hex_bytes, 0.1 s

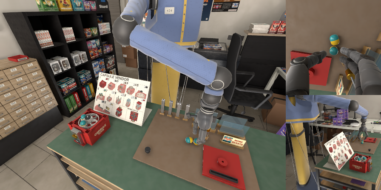R 287 579 466, 0 100 2, 27 -2 96, 40, tips 0 -32 176, 15 30 178, -15 30 178. Base. Camera 650, -1 55 84, 100 2 0

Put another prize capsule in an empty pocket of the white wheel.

7FB801835800800800BD5800800800800800800800800800800800800
